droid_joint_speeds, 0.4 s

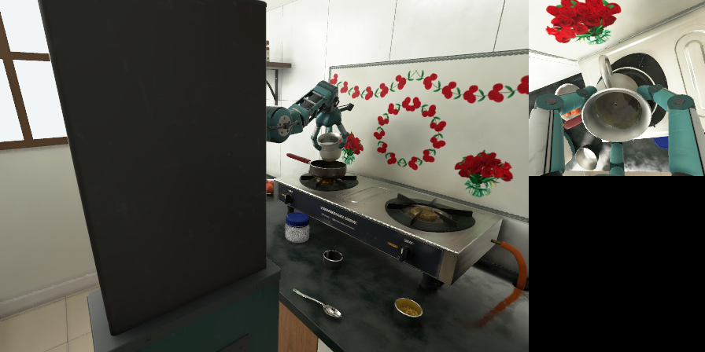R joints 79 78 37 27 -57 144, 269 -718 307, 16 -37 -92, -62 68 -38, 71, tips 0 -42 152, 37 21 152, -41 23 152. Torso joints 623. Base. Camera -434 101 503, 78 -56 -30, -58 -81 0

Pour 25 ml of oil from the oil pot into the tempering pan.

[0.00, 0.16, -0.07, -0.24, -0.75, 0.27, 0.62, 0.000, 0.000, 0.000, 0.000, 0.000, 0.000, 0.000, 0.000, 0.000, 0.000, 0.000, 0.000, 0.000]
